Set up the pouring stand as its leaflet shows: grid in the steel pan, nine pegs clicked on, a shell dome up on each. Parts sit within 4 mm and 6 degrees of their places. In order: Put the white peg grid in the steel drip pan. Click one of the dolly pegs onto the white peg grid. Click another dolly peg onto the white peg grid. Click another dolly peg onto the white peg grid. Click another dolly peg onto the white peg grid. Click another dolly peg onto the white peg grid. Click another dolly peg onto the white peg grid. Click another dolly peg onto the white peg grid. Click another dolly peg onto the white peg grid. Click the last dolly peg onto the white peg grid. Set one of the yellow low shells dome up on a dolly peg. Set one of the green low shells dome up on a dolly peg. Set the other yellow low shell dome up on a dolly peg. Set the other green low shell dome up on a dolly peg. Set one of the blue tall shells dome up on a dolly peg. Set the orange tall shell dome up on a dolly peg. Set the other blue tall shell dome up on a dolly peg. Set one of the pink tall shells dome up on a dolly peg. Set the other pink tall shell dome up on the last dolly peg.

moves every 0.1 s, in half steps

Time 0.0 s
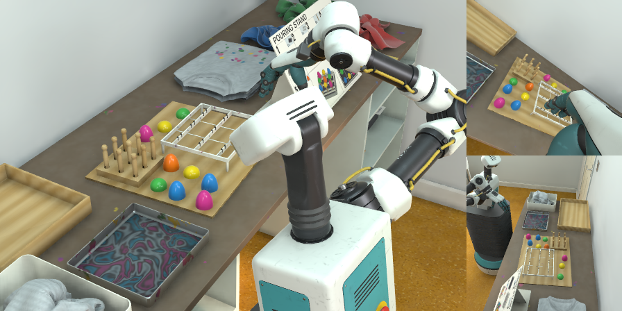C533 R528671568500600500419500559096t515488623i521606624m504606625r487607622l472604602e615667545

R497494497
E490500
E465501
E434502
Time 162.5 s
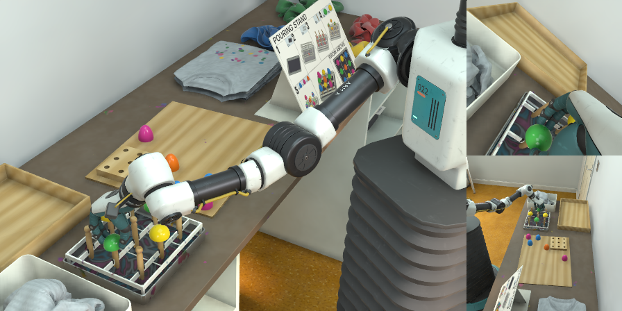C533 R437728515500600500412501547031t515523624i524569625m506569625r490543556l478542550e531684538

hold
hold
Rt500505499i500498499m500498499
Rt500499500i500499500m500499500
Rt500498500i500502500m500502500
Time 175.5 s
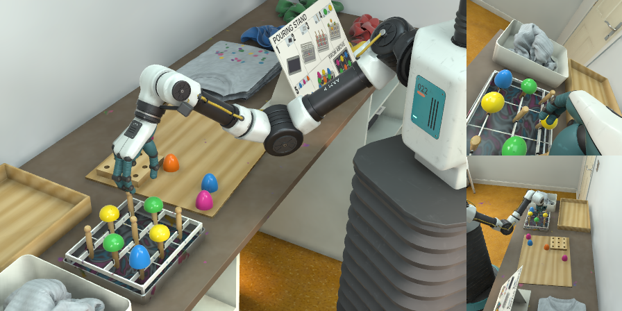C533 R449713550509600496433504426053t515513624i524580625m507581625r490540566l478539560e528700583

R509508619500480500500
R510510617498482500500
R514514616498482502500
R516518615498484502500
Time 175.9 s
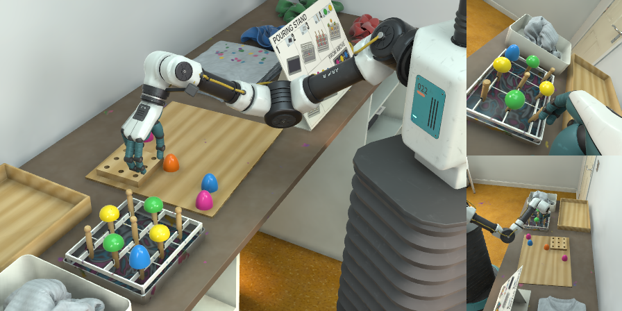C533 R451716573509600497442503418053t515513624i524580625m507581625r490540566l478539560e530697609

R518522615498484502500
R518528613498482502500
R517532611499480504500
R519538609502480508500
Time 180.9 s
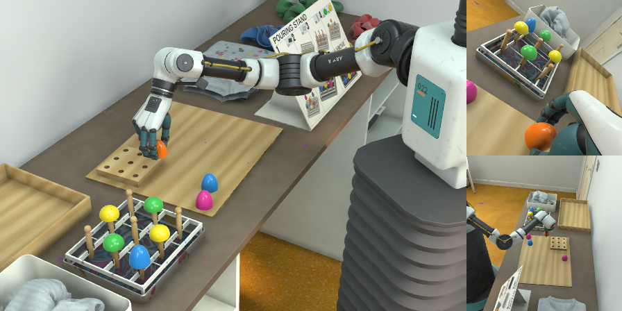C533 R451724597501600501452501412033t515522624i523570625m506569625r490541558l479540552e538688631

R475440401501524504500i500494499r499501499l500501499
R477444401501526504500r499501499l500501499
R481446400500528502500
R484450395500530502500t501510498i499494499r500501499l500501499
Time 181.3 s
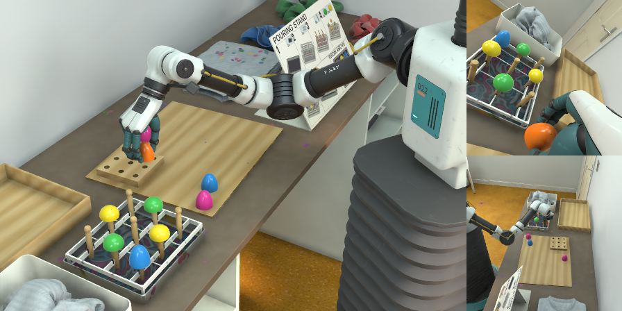C533 R446714577500600501437501423032t515522624i524569625m506569625r490542557l478541551e532695615

R488458392500530500500t501511498r500501499
R491472389502532498500r500502499
R495486386502536498500
R500502385502538498500
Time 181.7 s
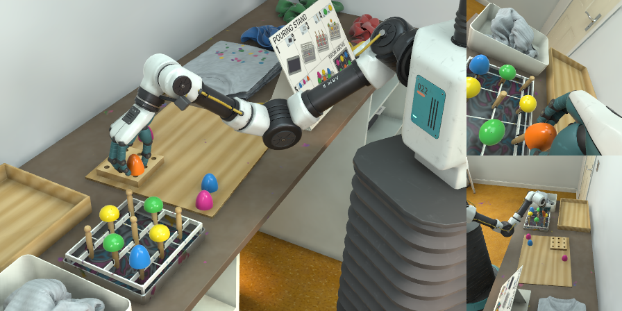C533 R444710556502600501421502439032t515522624i524569626m506569625r490543556l478542551e528700589

R505516388500538500500
R508530393500536500500
R513540403501532504500
R513550423501526504500
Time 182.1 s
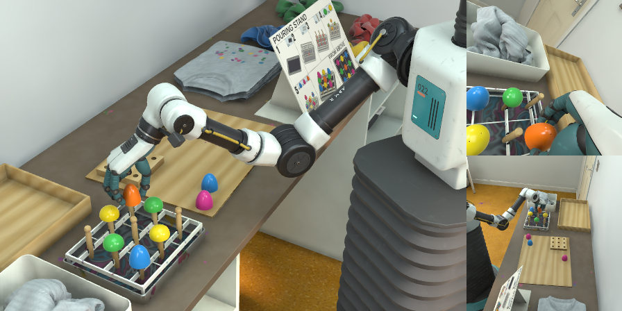C533 R445716535501600500409501459032t515522624i524569626m506569625r490543556l478542551e533703566

R510560455501516504500
R506562480
R505560495
R502542500
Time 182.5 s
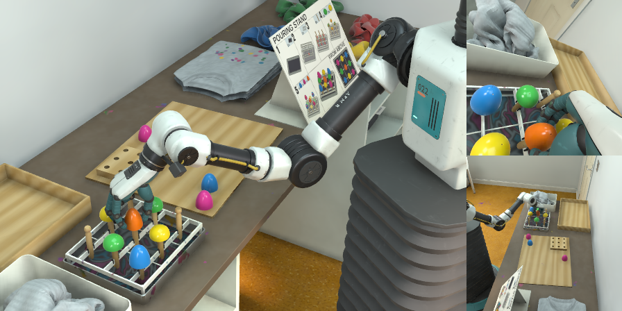C533 R445728531500600500407500464032t515522624i524569626m506569625r490543556l478542551e539707561

R502520500
hold
R504496499
hold
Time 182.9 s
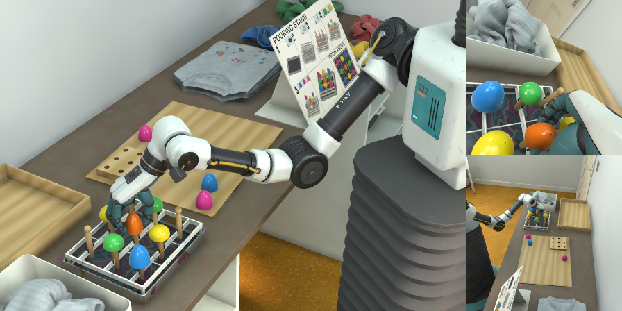C533 R445730531500600500407500463032t515522624i524569626m506569625r490543556l478542551e539707561

hold
R502500500
R502506502
R504508501
R504506501
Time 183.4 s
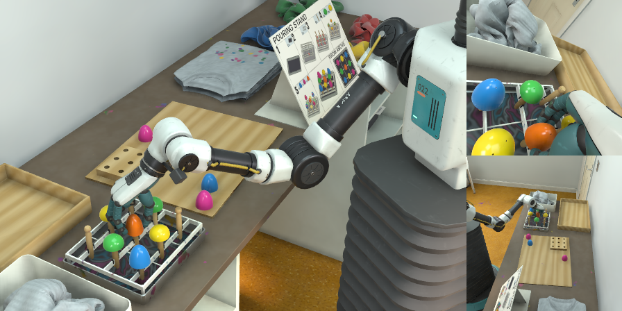C533 R445731532500600500407500463032t515522624i524569626m506569625r490543556l478542551e540708561

R502502500
hold
hold
hold
Rt500505499i500497499m500498499
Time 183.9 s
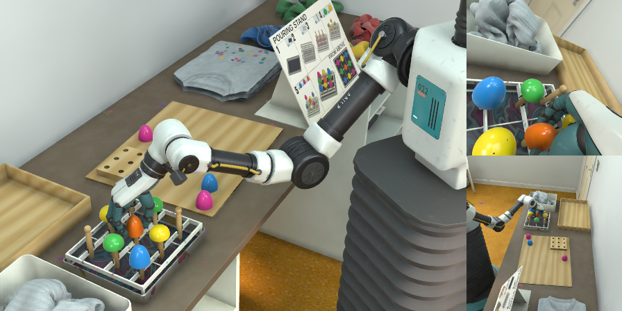C533 R445732532500600500407500463032t515522624i523569626m506569625r490543556l478542551e540708561

Rt500501500i500501500m500500501
Rt500498500i500502500m500502500
Rt500496500i500504500m500504500
Rt500491500i500511500m500511500r500499502l500499501
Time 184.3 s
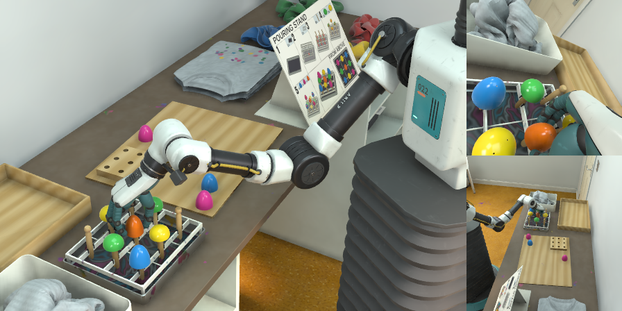C533 R445732532500600500407500463037t515520624i524572626m506571625r490543556l478542551e540708561

Rt500491500m500510500r500496504l501498505
Rt500496500i500506500m500506500r500499505l500499504
Rr500499503l501498504
Rr500501504l500499504
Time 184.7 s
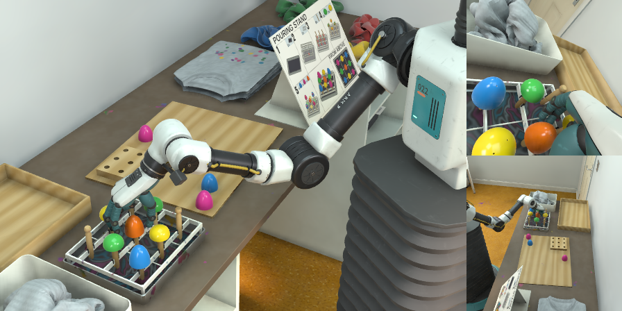C533 R445732532500600500407500463053t514513624i524581626m506580625r490541561l478540555e540708561

Rl501499504
R504484499r500501503
R504464499r500500502
R502444500l500500501
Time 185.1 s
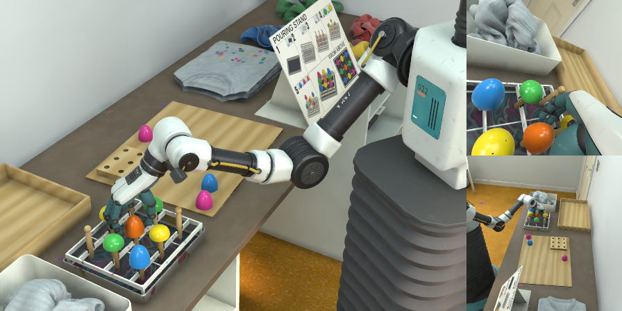C533 R445730532500600500407500463052t514514624i524581626m506580625r490542564l479539559e540708561

R502436500r500499501
R505436513500504500500r500499501
R512440536502508498500
R521452565501514496500
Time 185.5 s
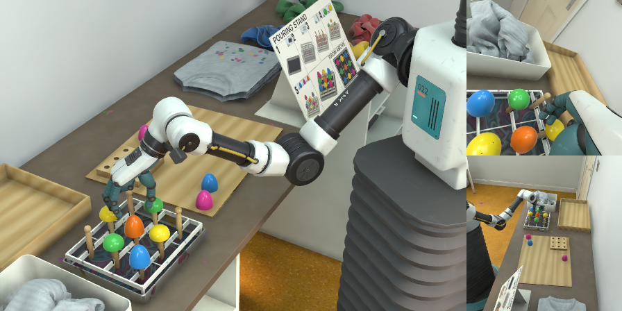C533 R446718534500600500406500466052t514514624i524581626m506580625r490541566l479539559e537705562

R531472589499518496500
R542492605499522496500
R550502610500524498500
R557504604500526498500
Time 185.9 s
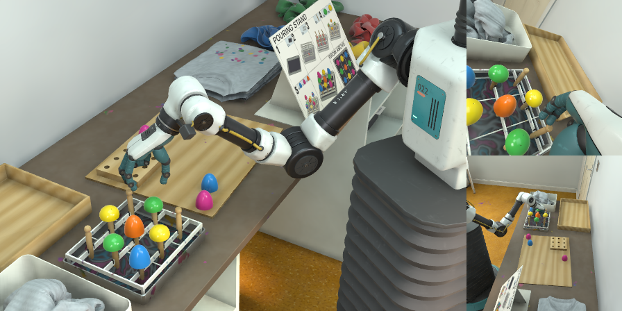C533 R453715553502600499402502479052t514514624i524581626m506580625r490540566l479539560e539711577

R562504603498528498500
R567508597496532499500
R571520595496534499500
R571532586498536498500
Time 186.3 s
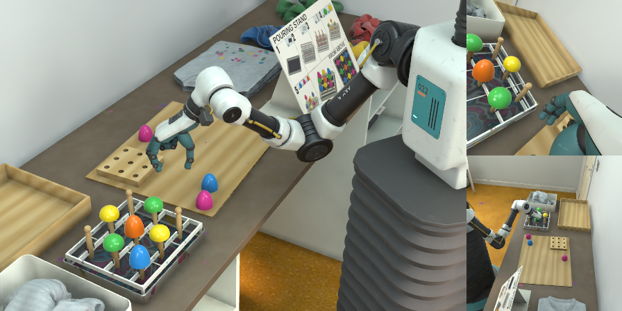C533 R466718573502600496400502500052t514514624i524581626m506580625r490540566l479539560e550715602

R570542582502534500500
R568548575504532501500
R564552565506526501500
R552550550506520501500
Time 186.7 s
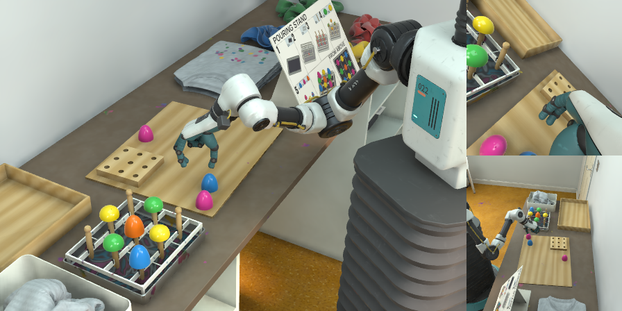C533 R479728588501600498402501522052t514514624i524581626m506580625r490540566l479539560e564712625

R536548533504512501500
R522536515
R509518504502502500500
R502504500
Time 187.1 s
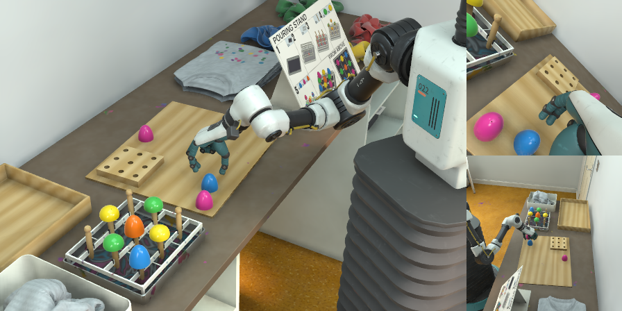C533 R485735593500600500404500527052t514514624i524581626m506580625r490540566l479539560e572711630

hold
hold
hold
hold
R499498496
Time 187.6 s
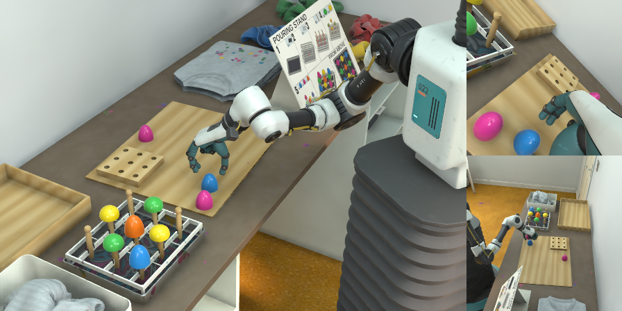C533 R484735593500600500404500527052t514514624i524581626m506580625r490540566l479539560e572711630

hold
R499498496
hold
hold
R500514498500502500500
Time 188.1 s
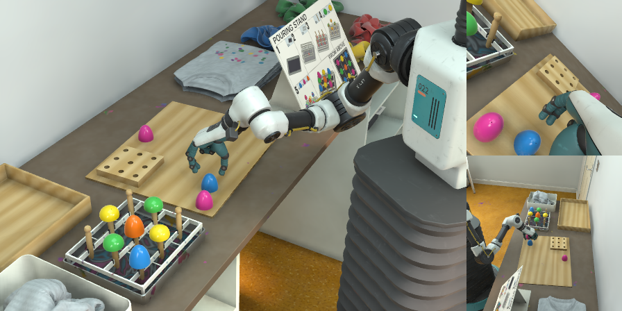C533 R484735593500600500404500527052t514514624i524581626m506580625r490540566l479539560e572712629

R499528496
R501538496498502500500
R500536498
R502538500
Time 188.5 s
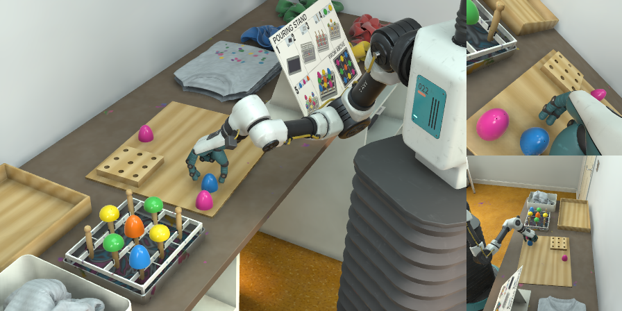C533 R484742592500600499404500528052t514514624i524581626m506580625r490540566l479539560e575715625

R502534500
R502522498
hold
hold
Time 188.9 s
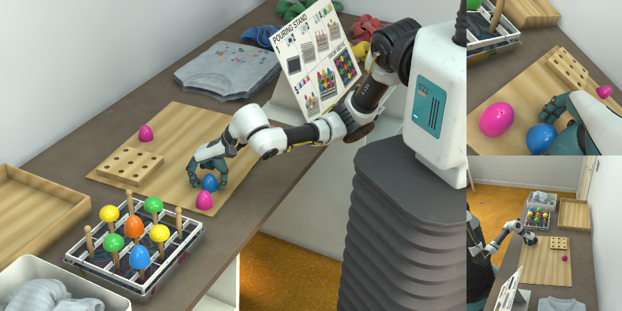C533 R484747593500600499404500528052t514514624i524581626m506580625r490540566l479539560e577717623

hold
Rt501505500i500495500m500495500
hold
Rt500505500i500495500m500495500
Rt500504500i500495500m500495500
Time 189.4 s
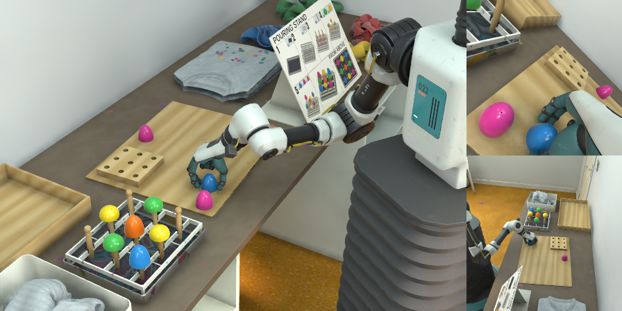C533 R484747593500600499404500528042t515518624i524575626m506575625r490540566l479539560e577717623

Rt500503500i500494500m500495500
Rt500503500i500494500m500495500
Rt500499500i500494500m500501500
Ri500494500m500501500
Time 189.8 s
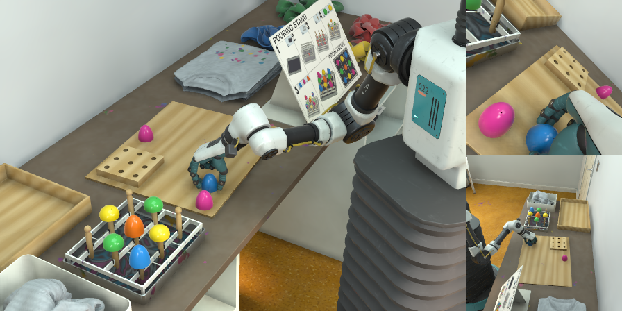C533 R484747593500600499404500528038t515518624i524569626m506573626r490540566l479539560e577717623

Rt500504499i500498499m500498499
Rt501510499i499498499m500495499r500500498l500501498
Rt501511499m500495499r500500497l501500497
Rt501507499l501500497
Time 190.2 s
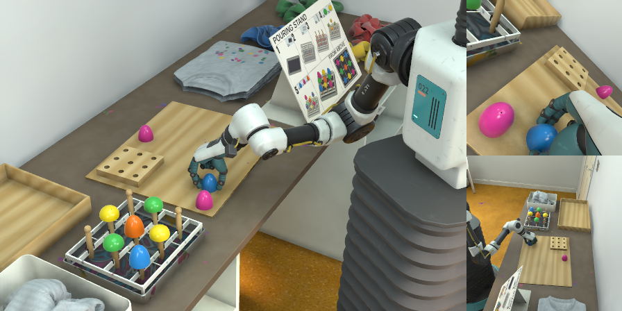C533 R484747593500600499404500528035t515520624i524569625m506571625r490540564l479539558e577717623

R502486498t501507499i500496499r500500497l501501498
R502466498m500496499r500500497l501500498
R493442495t500508499i500495499m500495499l500500498
R479428490500496500500r500500497l500500498
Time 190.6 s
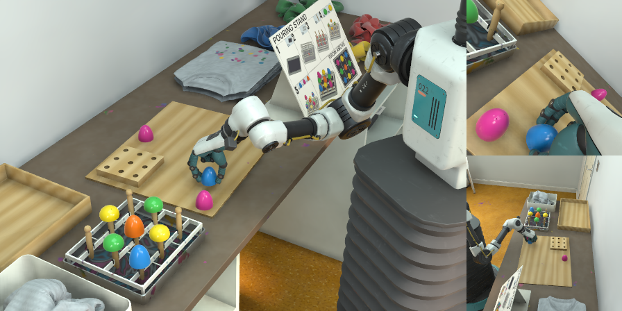C533 R483740592500600499404500528034t515521624i524568625m506570625r490540560l479539555e575715625

R458428479498492500500t500509499i499495499l500500498
R433438466498486500500r500501497l500501498
R416450454498480500500t500509498l500501498
R409460441500476500500t500509498m500495499
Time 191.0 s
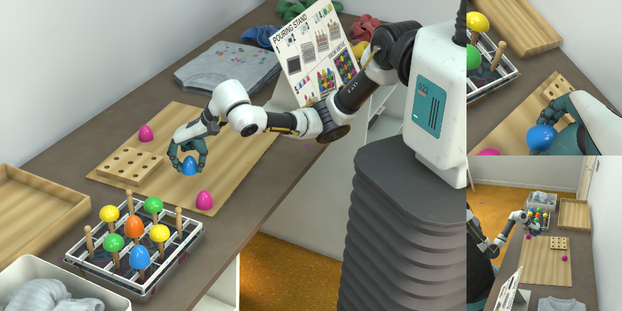C533 R470729586500600498402501518032t515522624i523568625m506570625r490541557l479541552e561714618

R409464435500474500500t501510498i500495499r499501499l500501499
R412464428502472502500t501511498i500494499m500494498l500501499
R417464425502474502500r500501499
R422466419502478502500i499495499r500501499
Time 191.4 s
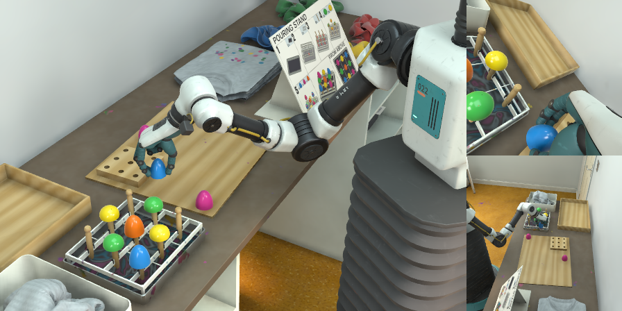C533 R452723572501600499400501500031t515522624i524567625m507569625r490542556l478542551e545713597

R429468416502482502500
R435472414501484504500
R451492429501486504500
R471524453
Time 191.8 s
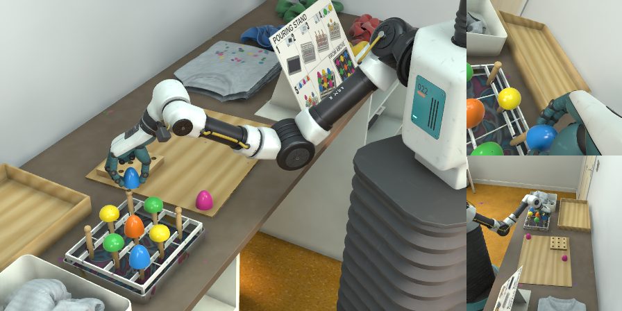C533 R440720557500600500401500489031t515522624i524567625m507569625r490542556l478542551e534706578

R489550478500496502500
R499556494
R504542499
R504520499
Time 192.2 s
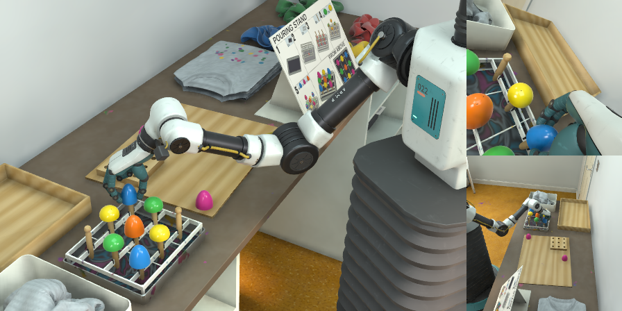C533 R439730556500600500401500488031t515522624i524567625m507569625r490542556l478542551e536708576

hold
hold
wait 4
R504494501
hold
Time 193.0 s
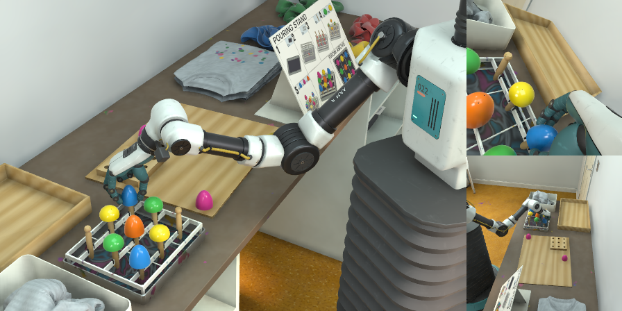C533 R439730556500600500401500489031t515522624i524567625m507569625r490542556l478542551e537708576

hold
hold
R501500496
R501504494
R501506496
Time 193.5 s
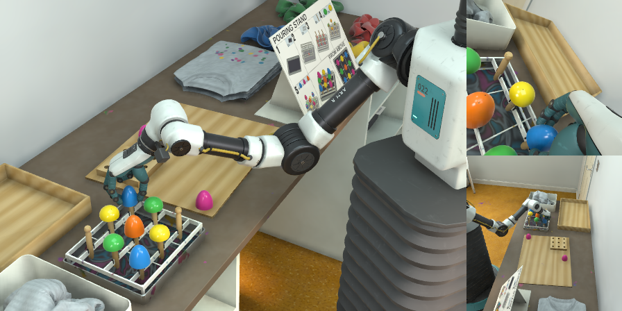C533 R439731556500600500401500488031t515522624i524567625m507569625r490542556l478542551e537708576

R503506497
hold
hold
R502496500
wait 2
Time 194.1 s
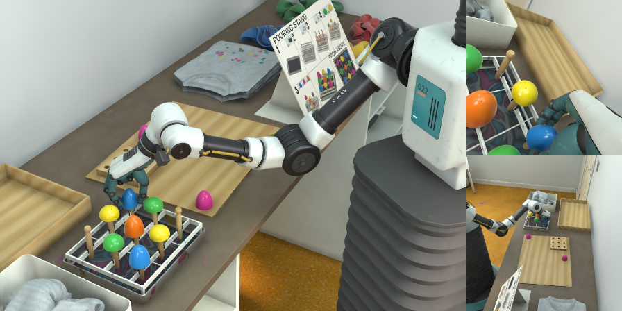C533 R439732555500600500401500489031t515522624i524567625m507569625r490542556l478542551e537709576

Rt500505499i500498499m500498499
Rt499500500i500499500m500499500
Rt500498500i500502500m500502500
Rt500496500i500504500m500504500
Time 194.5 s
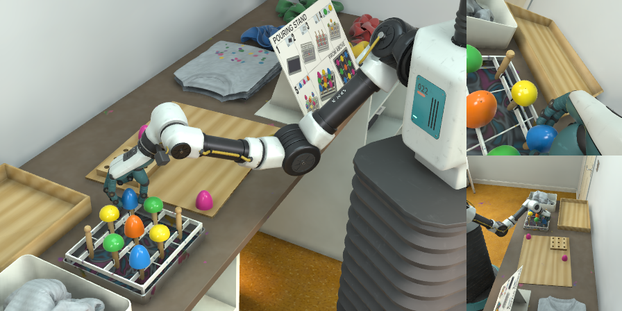C533 R439732555500600500401500489035t515520624i524568625m507570625r490542556l478542551e537709576

Rt501491500i500513500m500511500r500499502l500499501
Rt500491500r500497503l501497503
Rt500496500r500498506l501498505
Ri500502500r500499504l500499503
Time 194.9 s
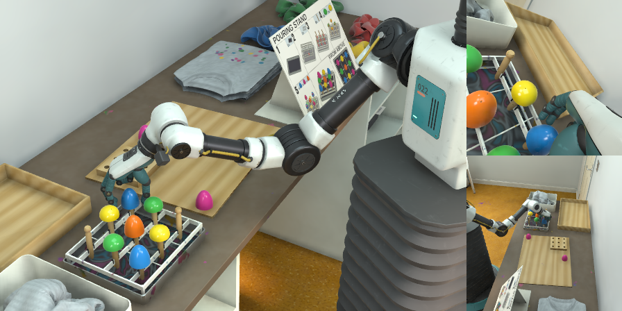C533 R439732555500600500401500489054t515512624i524580625m507581625r490540561l479539555e537709576

Rr500500503l500500502
Rr500500502l500500502
R502484500r500500502
R502462500r500500502
R502442500r500500502l501500502
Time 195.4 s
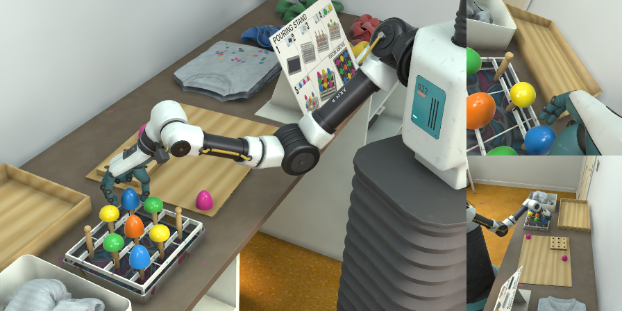C533 R439729555500600500401500489053t515513624i524580625m507581625r490540564l478539557e536708576

R504436499r500500502
R516436498502502502500r500500502
R536438498507504503500l500500501
R568454501509508504500
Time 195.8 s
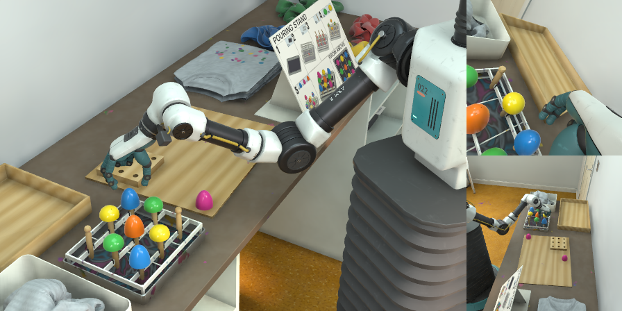C533 R442718555499600502401499490053t515513624i524580625m507581625r490540566l479539559e535707574

R596482507508514506500
R613508519503520505500
R614522531494526501500
R601534549489522498500
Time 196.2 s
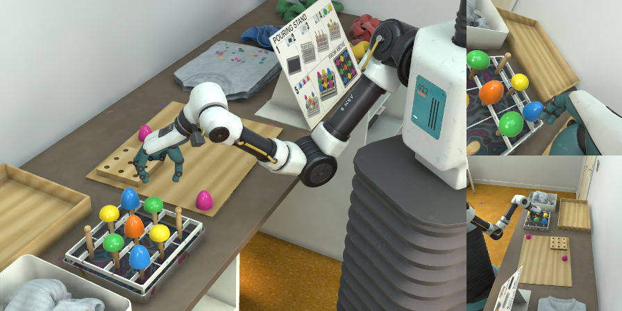C533 R461717558495600504400495502053t515513624i524580625m507581625r490540566l479539559e549717575

R585546565488510494500
R574554571494496493500
R566554565499482494500
R556554547503478495500
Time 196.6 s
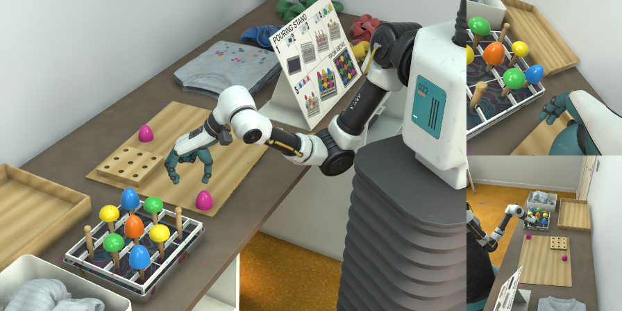C533 R476727571498600499400498502053t515513624i524580625m507581625r490540566l479539559e563722598

R541548528503482497500
R525536511502488498500
R511518502
hold
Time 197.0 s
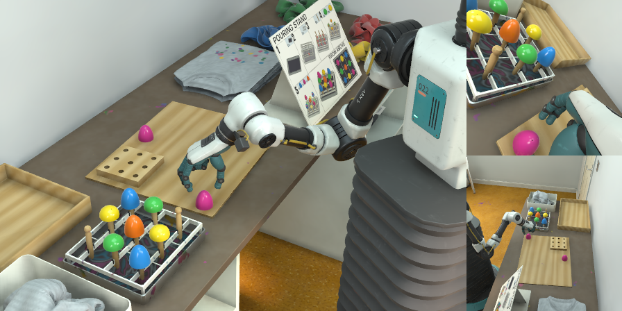C533 R482735575500600500400500493053t515513624i524580625m507581625r490540566l479539559e570721610

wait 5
R500498498
hold
hold
hold
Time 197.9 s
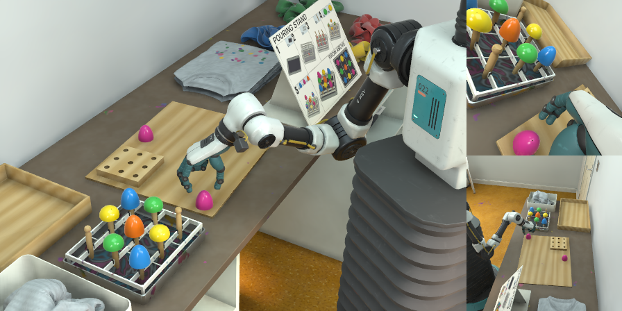C533 R481735575500600500400500493053t515513624i524580625m507581625r490540566l479539559e570721610

R502512498
R502528498
R502540500
R502540500
